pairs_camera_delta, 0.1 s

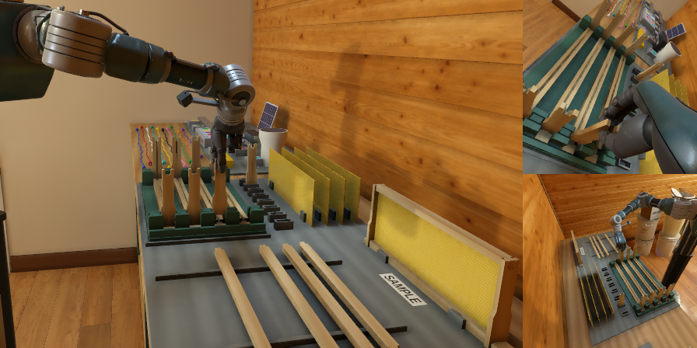R -96 -19 1170, -3 96 27, -21 -27 94, 4, tips 14 35 124, 23 54 125, 5 55 125, -10 43 56, -22 42 51. Base. Camera 1323, 3 -97 -25

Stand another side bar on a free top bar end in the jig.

position x=+0 y=+13 z=+3 rotation rx=+0.0 ry=+0.0 rz=-0.1 grip=-4 thumb thumb_x=+2 thumb_y=+16 thumb_z=-6 index index_x=-2 index_y=-8 index_z=-3 middle middle_x=+0 middle_y=-8 middle_z=-4 ring ring_x=+0 ring_y=+0 ring_z=+0 little little_x=+1 little_y=-1 little_z=+1 | base forward=+0 left=+0 turn_left=+0.0
